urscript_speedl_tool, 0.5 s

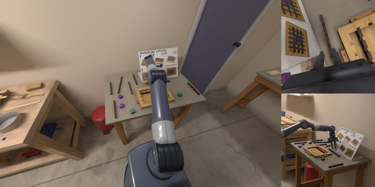R 157 596 759, 38 92 5, 16 -1 -99, 28. Base. Camera 653, 0 74 68, 100 0 0

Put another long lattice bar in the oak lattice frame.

speedl(in_tool([-0.019, 0.012, 0.070, 0.00, 0.00, 0.00]), a=5)
rq_move(190)
set_base([0.000, 0.000, 0.000])
